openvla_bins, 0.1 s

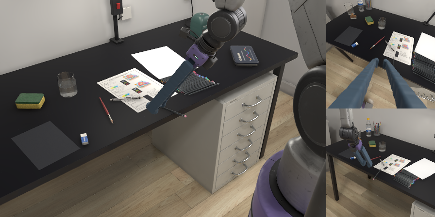R -19 -19 1200, -46 52 72, 54 -48 69, 24. Camera 765, 0 -82 -58

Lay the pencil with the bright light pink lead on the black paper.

138 128 131 130 129 129 32
